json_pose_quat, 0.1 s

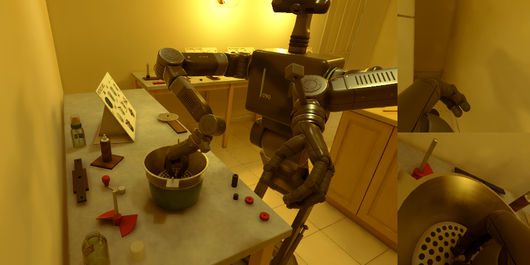R 437 -117 85, 2 -4 -100, 71 -70 4, 3, tips 15 37 124, 23 55 126, 6 55 126, -10 43 56, -22 42 51. L 533 294 331, 74 -20 -64, -26 -97 0, 44, tips 15 -17 124, 24 -76 125, 6 -77 125, -10 -40 66, -22 -40 59. Base. Camera 864 442 584, -62 -66 -43, -75 67 5
{"right": {"position": [0.437, -0.117, 0.085], "rotation": [0.022, 0.923, 0.385, 0.003], "gripper": 0.003, "thumb": [0.015, 0.037, 0.124], "index": [0.023, 0.055, 0.126], "middle": [0.006, 0.055, 0.126], "ring": [-0.010, 0.043, 0.056], "little": [-0.022, 0.042, 0.051]}, "left": {"position": [0.533, 0.294, 0.331], "rotation": [0.056, 0.898, -0.117, 0.420], "gripper": 0.044, "thumb": [0.015, -0.017, 0.124], "index": [0.024, -0.076, 0.125], "middle": [0.006, -0.077, 0.125], "ring": [-0.010, -0.040, 0.066], "little": [-0.022, -0.040, 0.059]}, "base": [0.000, 0.000, 0.000]}

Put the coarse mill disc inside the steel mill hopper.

{"right": {"position": [0.437, -0.118, 0.080], "gripper": 0.000, "thumb": [0.016, 0.044, 0.122], "index": [0.023, 0.051, 0.124], "middle": [0.006, 0.051, 0.124], "ring": [-0.010, 0.043, 0.055]}, "left": {"little": [-0.021, -0.040, 0.058]}}
